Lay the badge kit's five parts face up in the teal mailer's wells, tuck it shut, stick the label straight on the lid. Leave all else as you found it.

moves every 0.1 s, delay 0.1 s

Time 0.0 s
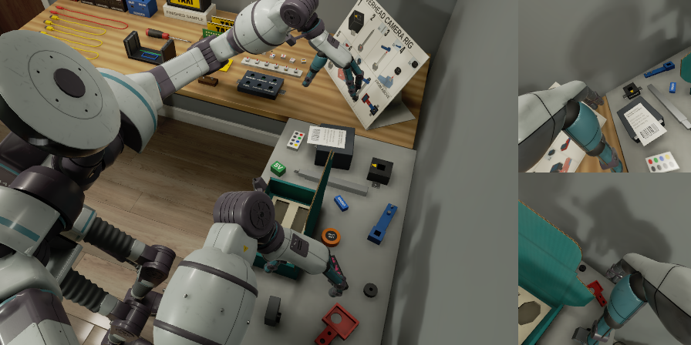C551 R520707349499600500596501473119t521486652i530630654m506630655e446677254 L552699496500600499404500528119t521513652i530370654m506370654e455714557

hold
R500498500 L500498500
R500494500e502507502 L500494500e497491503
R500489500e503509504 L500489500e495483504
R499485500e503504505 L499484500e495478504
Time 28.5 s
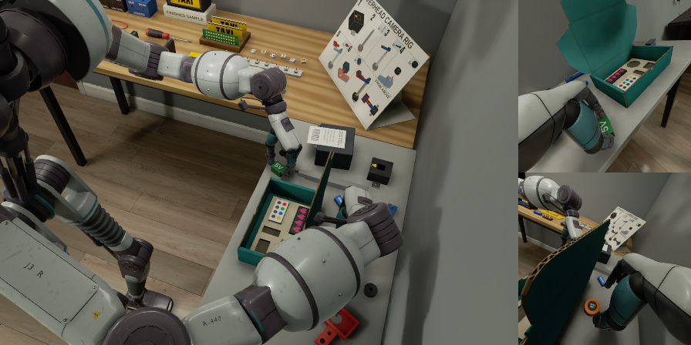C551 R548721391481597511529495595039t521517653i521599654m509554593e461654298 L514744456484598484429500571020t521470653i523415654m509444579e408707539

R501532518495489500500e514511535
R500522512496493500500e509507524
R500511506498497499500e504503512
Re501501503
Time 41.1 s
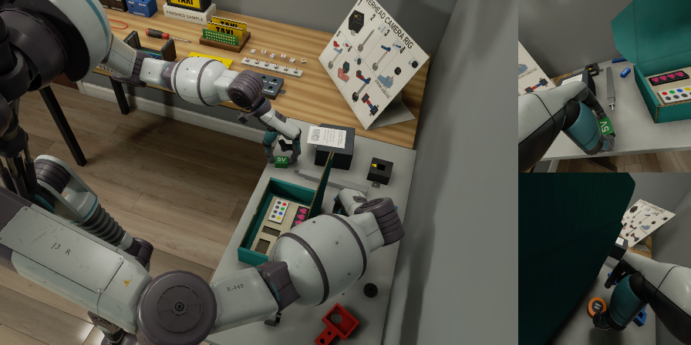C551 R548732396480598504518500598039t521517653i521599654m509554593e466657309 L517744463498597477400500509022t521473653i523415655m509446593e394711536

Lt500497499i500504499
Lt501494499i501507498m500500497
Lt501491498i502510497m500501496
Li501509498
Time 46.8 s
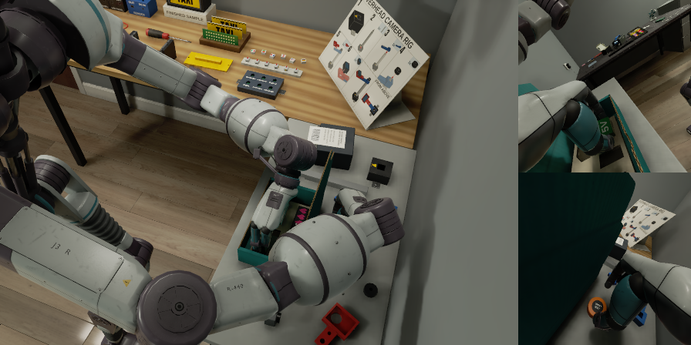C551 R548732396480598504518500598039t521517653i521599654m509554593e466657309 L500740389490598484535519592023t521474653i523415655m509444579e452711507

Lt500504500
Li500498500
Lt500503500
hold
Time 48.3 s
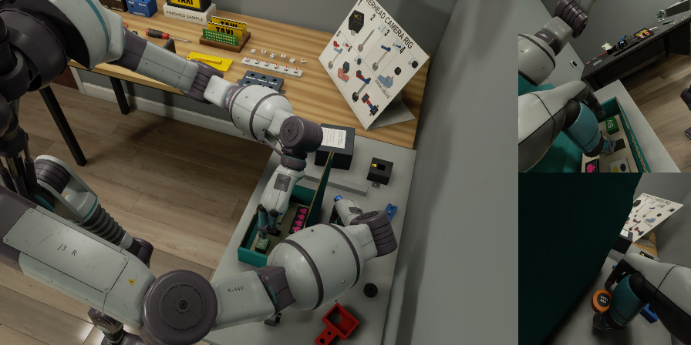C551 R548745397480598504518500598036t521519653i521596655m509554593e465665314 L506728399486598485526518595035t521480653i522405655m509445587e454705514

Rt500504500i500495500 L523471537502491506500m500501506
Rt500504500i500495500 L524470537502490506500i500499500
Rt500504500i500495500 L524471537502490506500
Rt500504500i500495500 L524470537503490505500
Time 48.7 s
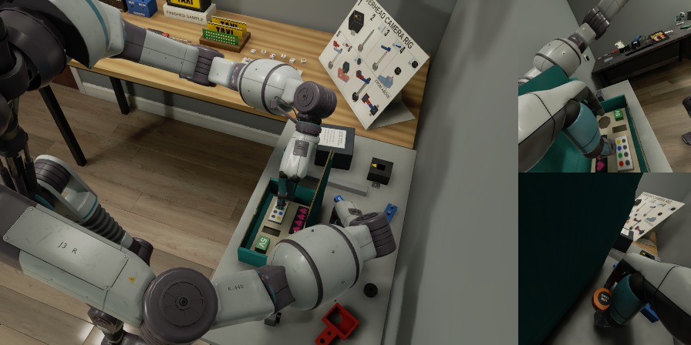C551 R547746397480598504518500598030t521523653i522592655m509554593e465664314 L516715416480597485510517598038t522483653i521401655m509446593e456696523

Rt500502500i500498500 L526468536503490505500
Rt501505499i501495499m500500497 L527467534502491506500
Rt501509498i501491498m500499496 L529468531502491506500
L533468527503490505500
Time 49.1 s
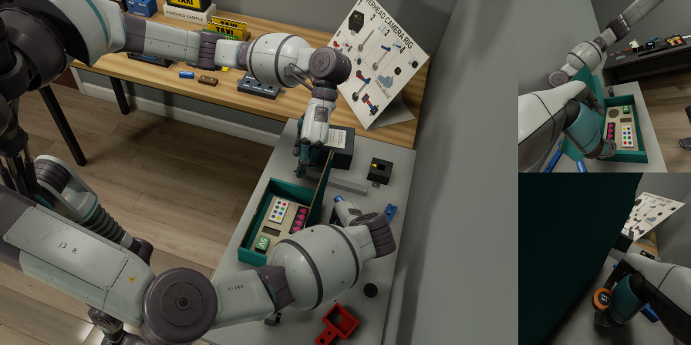C551 R547746397480598504518500598028t521524653i522590654m509554591e465664314 L528701430474595485495514599039t522483653i521401655m509446593e459688529

Rt501510499i501490499m500500496 L537471523503490505500
Ri501491499m500500496 L542482517503491505500
Rm500500496 L545496511502491505500
Rm500500496 L542516503502491505500
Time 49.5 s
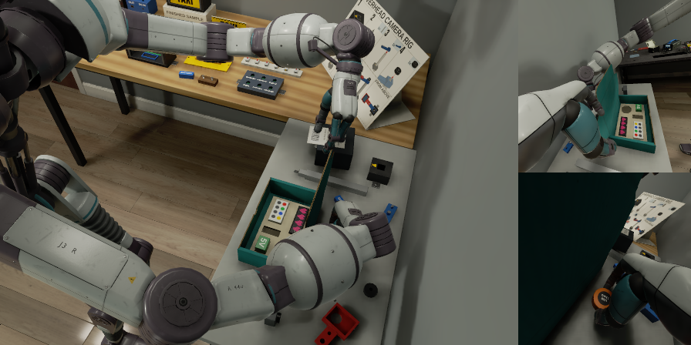C551 R547746397480598504518500598027t521524653i522590655m509554586e465664314 L545693438468593484480510597039t522483653i521401655m509446593e468681525

L537533499503490505500
Rm500500496 L529544493503490505500
L522548488503490504500
Rm500500497 L515549484503491504500
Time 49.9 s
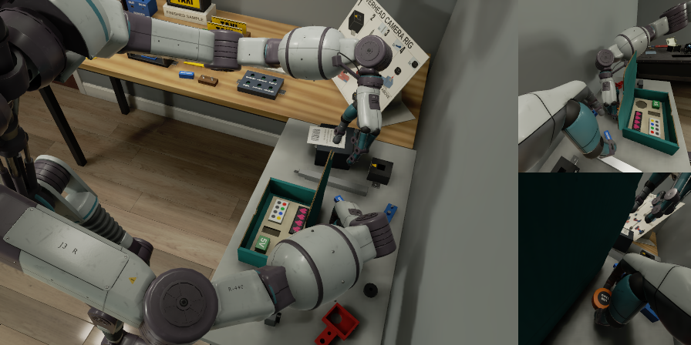C551 R548746397480598504518500598027t522524653i522590655m509554581e465664314 L558709436462591482466504594039t522483653i521401655m509446593e473685516

L510547483502492503500
Rm500501498 L506539486502494502500
L502528489
L500515494
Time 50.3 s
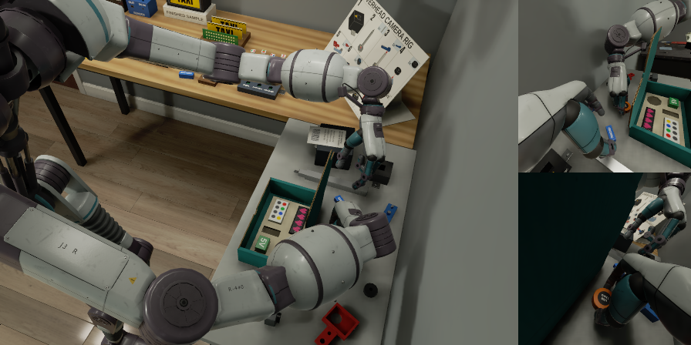C551 R548746397480598504518500598028t522524653i522590655m509555579e465664314 L561725430459589481458500591039t522483653i521401655m509446593e473690510

L499506497500499499500
hold
hold
R500490499
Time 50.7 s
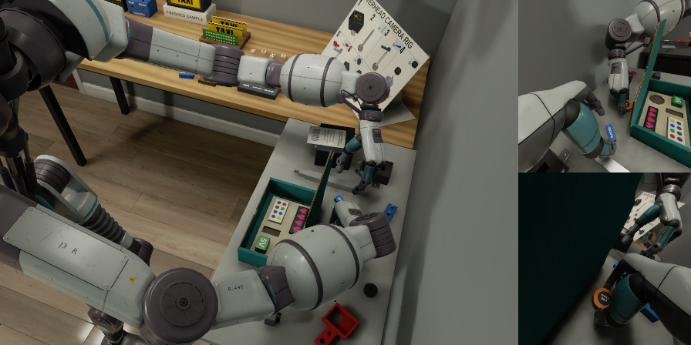C551 R547746397480598504518500598028t522524653i522590655m509555579e465664314 L561727429460590481457500590039t522483653i521401655m509446593e472690510

R500479497
R501464492
R501456488e502476483
R502448485e502471480
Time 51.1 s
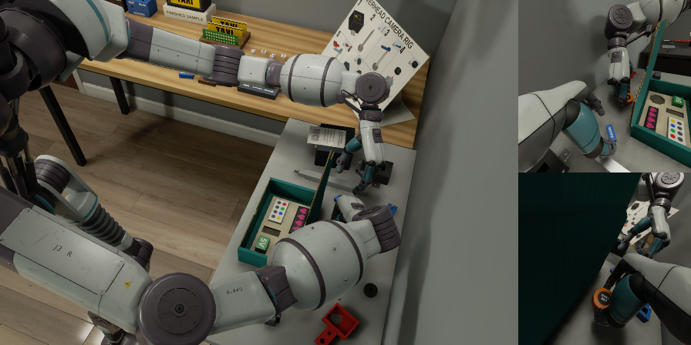C551 R548732394480598504518500598028t522524653i522590655m509555579e465657308 L561727429460590481457500590039t522483653i521401655m509446593e472690510

R500446485e500471479
R498446484499502500500e497472476
R498444484499505499500e494470474
R496444484499506499500e492469474
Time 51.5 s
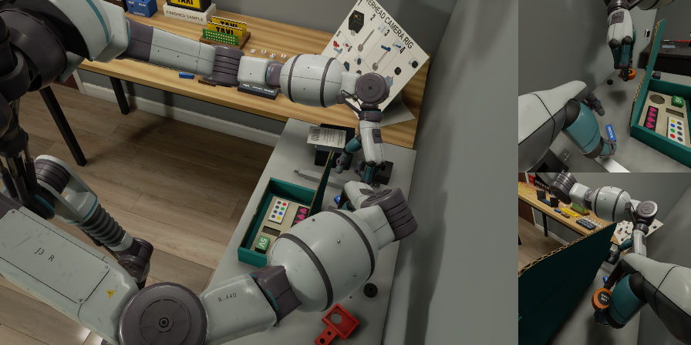C551 R548708387482598503521501598028t522524653i522590655m509555579e463644297 L561727429460590481457500590039t522483653i521401655m509446593e472691510

R493446485499506499500e490469475
R489447486499506499500e488470474
R485447488499506498500e486469473
R477451490499506498500e483471471
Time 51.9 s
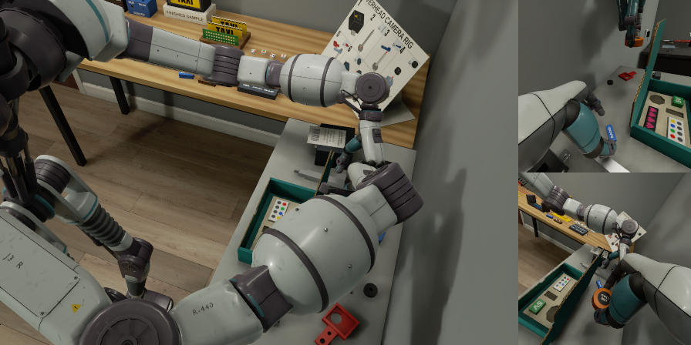C551 R543685381485599503530502595028t522524653i522590655m509555579e458631286 L561727429460590481457500590039t522483653i521401655m509446593e472690510

R468456493499506498500e479473470
R458469498499506499500e475478469
R451484502499506499500
R450508504498506499500
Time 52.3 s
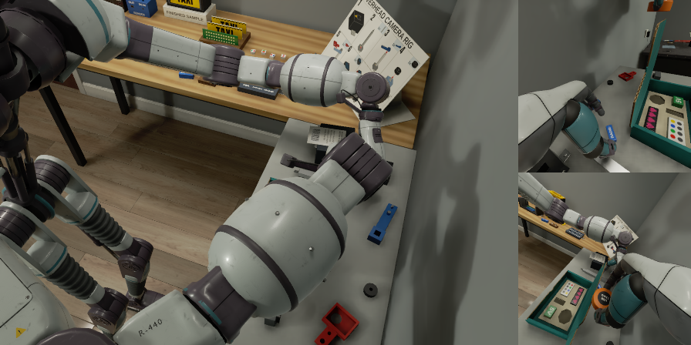C551 R526672380488599502539503592028t522524653i522590655m509555579e448621272 L561727429460590481457500590039t522483653i521401655m509446593e472691510

R457527504499506499500
R470542505499506499500e485511486
R483552505499506499500e493515494
R493555508499506498500e499519501
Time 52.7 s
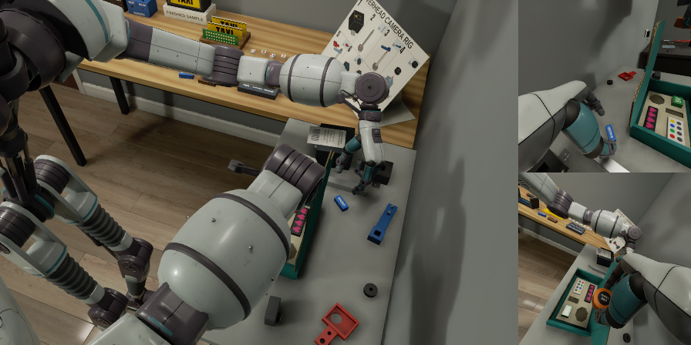C551 R512688382491600500548504588028t522524653i522590655m509555579e441625266 L561727429460590481457500590039t522483653i521401655m509446593e472691510

R498556509499506498500e503523505
R501555511499506498500e506524509
R502556513499506498500e509527512
R504554514499505498500e510528514
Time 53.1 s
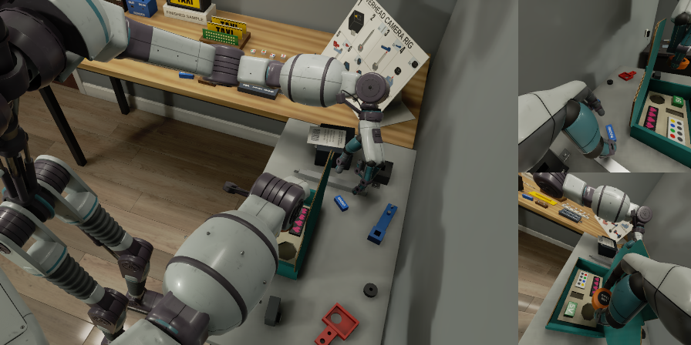C551 R512712386493600500556504583028t522524653i522590655m509555579e443636269 L561727429460590481457500590039t522483653i521401655m509446593e472690510

R505552514499504498500e509529515
R505541512499502498500e507524514
R504529509e505517511
R503515504
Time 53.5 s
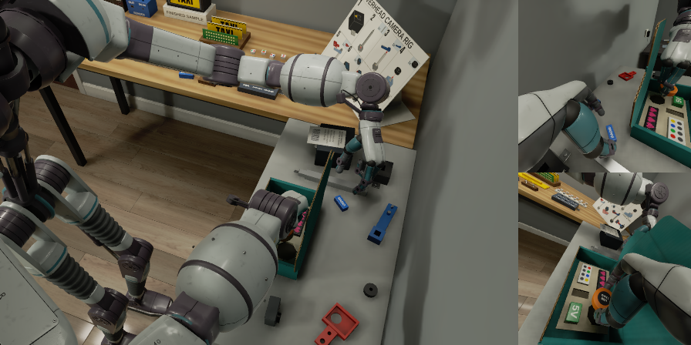C551 R514730391494600498559505581028t522524653i522590655m509555579e447645275 L561726429460590481457500590039t522483653i521401655m509446593e472690510

hold
L500500500
R500500500t499509498m500501500
R500502499
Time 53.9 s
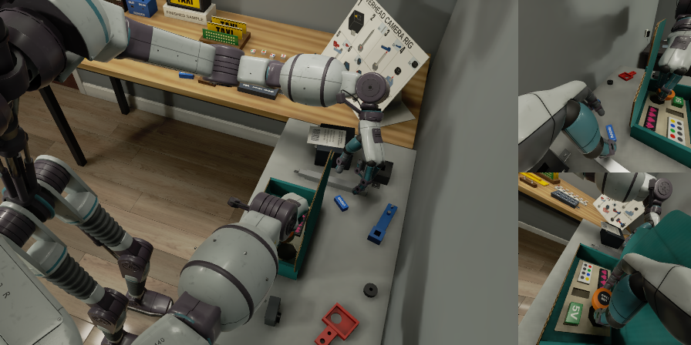C551 R514731391495600498559504581028t521524653i522590655m509555579e447646275 L561727429460590481457500590039t522483653i521401655m509446593e472690510

R502507495
R503512490500500499500
R503515488
R503515489500500498500
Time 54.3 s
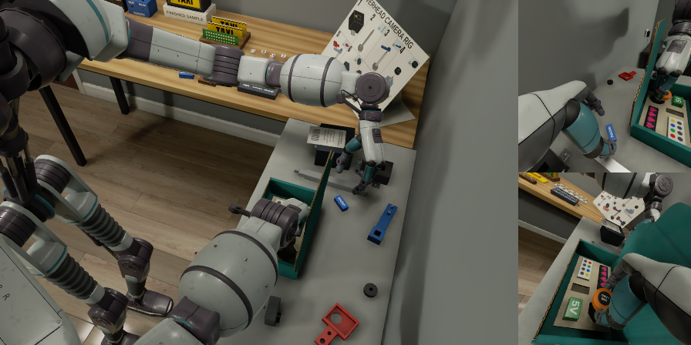C551 R515736388495600499559504581028t520524653i522590655m509556579e445649274 L561727429460590481457500590039t522483653i521401655m509446593e472690510

R502514492
R501512496
R500508499t501509499
R500506501
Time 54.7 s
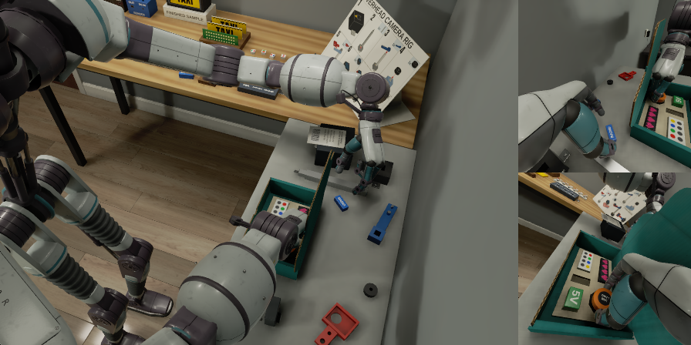C551 R516741386497600499559503581028t520524653i522590655m509556579e444651274 L561727429460590481457500590039t522483653i521401655m509446593e472690510

R500504501
hold
R499501500
R498500501
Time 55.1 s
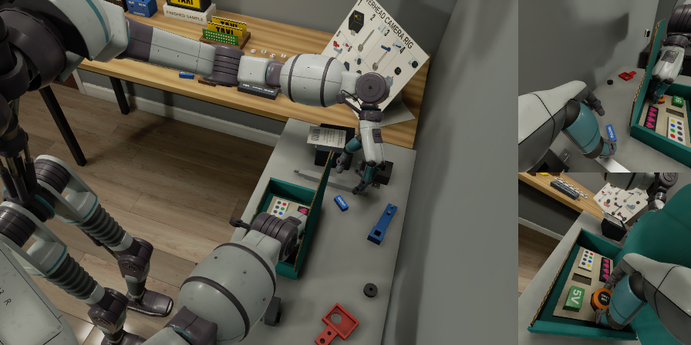C551 R516742386497600498559503581028t521524653i522590655m509556579e444652274 L561727429460590481457500590039t522483653i521401655m509446593e472690510

hold
R500500501t501507499i501493499
Rt500502500i500498500
Rt500499500i500501500
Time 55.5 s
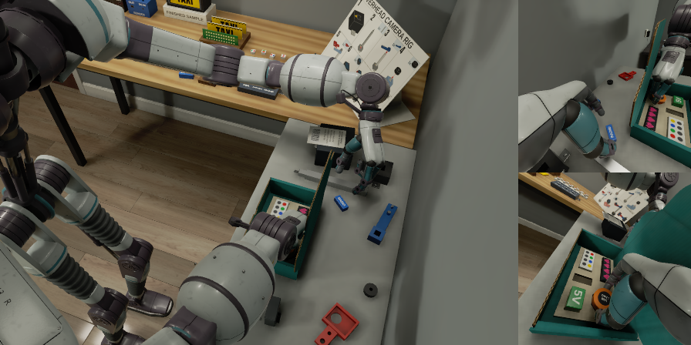C551 R515742387497600498559503581029t521524653i522590655m509556579e444652274 L561727429460590481457500590039t522483653i521401655m509446593e472690510

hold
Rt500499500i500501500
Rt500499500i500501500
Rt500497500i500503500
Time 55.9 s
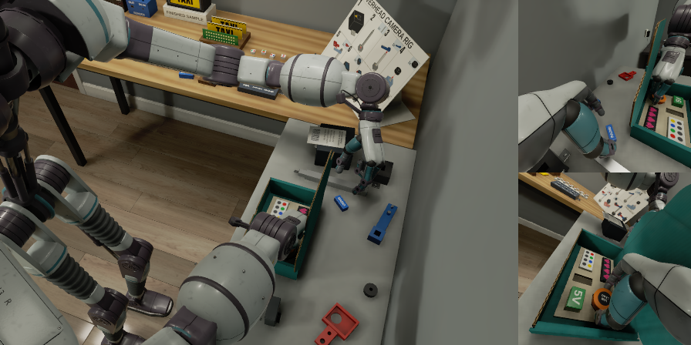C551 R515742387497600498559503581031t520522653i522592655m509556579e444652274 L561727429460590481457500590039t522483653i521401655m509446593e472690510

Rt500496500i500504500
Rt500497500
Rm500499505
Rt501500500m500498509
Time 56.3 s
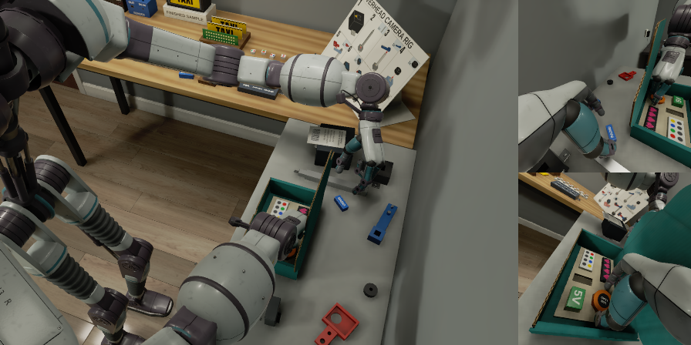C551 R515742387497600498559503581036t520519653i522596655m509556580e444652274 L561727429460590481457500590039t522483653i521401655m509446593e472690510

Rm500498509
Rm500500507
Rm500501505
Rm500501504
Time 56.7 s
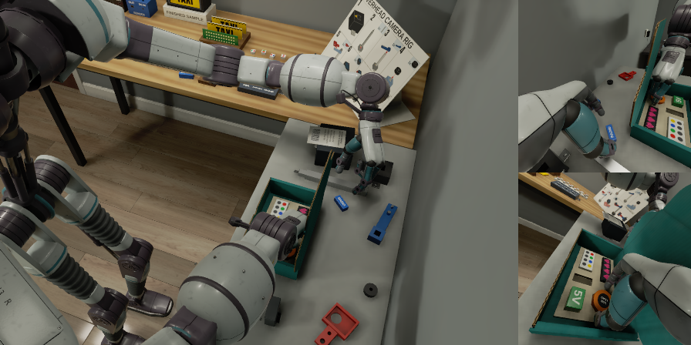C551 R515742387497600498559503581036t521519653i522596655m509554590e444652274 L561727429460590481457500590039t522483653i521401655m509446593e472690510

R500499500 L499501499
R500492500e502492499 L497505493
R499484500 L495509486
R496475502501505500500 L494511483
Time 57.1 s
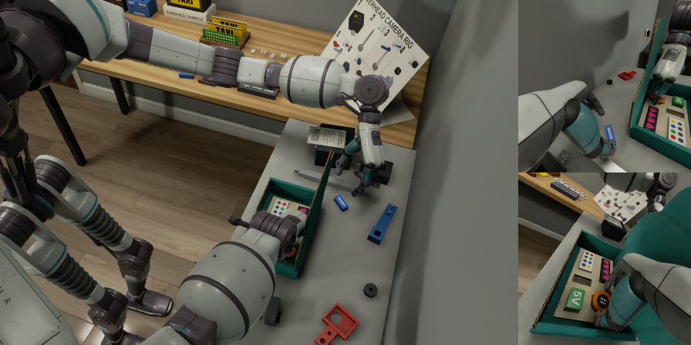C551 R515738387497600498559503581036t521519653i522596655m509555592e444650274 L560729426460590481457500590039t522483653i521401655m509446593e472692509

R492470502501510500500 L494510486
R488462499500514499500 L496505491
R486457493500517498500e487488484
R485457486500518498500
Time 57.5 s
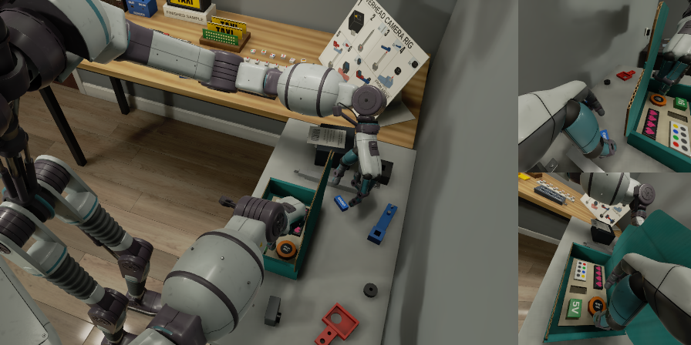C551 R511723386498600500573502568036t521519653i522596655m509555592e440646268 L558731422460590481457500590039t522483653i521401655m509446593e472694507

R486460479500518499500
R488463473501518499500
R491465469501517499500e478485480
R493467466500517499500e478483481
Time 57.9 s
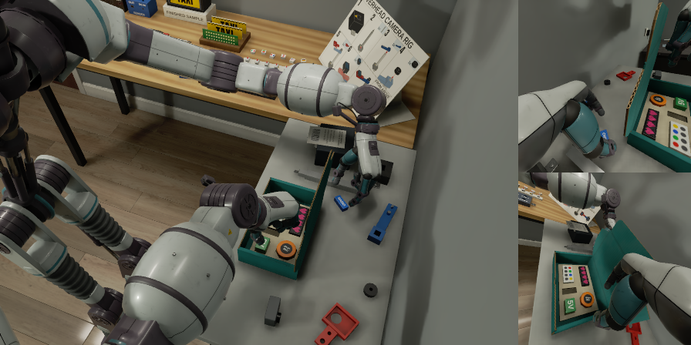C551 R506707375501600501589499546036t521519653i522596655m509555592e430641259 L558731422460590481457500590039t522483653i521401655m509446593e471694507

R497467465500518499500e480483484
R501469465500518500500
R507470464500517500500
R513472464499517499500
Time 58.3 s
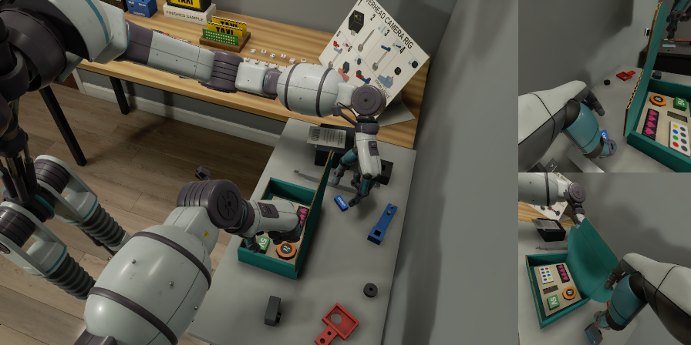C551 R506693360502600501598497521036t521519653i522596655m509555592e421635252 L558731422460590481457500590039t522483653i521401655m509446593e471694507

R517473465499518499500
R521475466500518499500e497486497 L500501500
R523477469500517499500e500486499
R520482475499513499500
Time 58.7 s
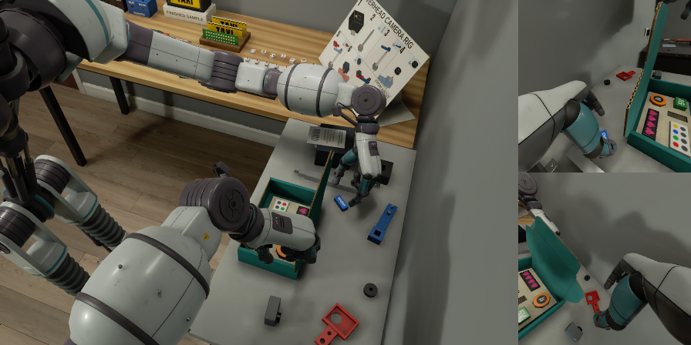C551 R514682345504600501600496495036t521519653i522596655m509555592e419629251 L558731422460590481457500590039t522483653i521401655m509446593e471694507

R515488483499509499500
R508494491500505500500
R503497497500502500500
hold
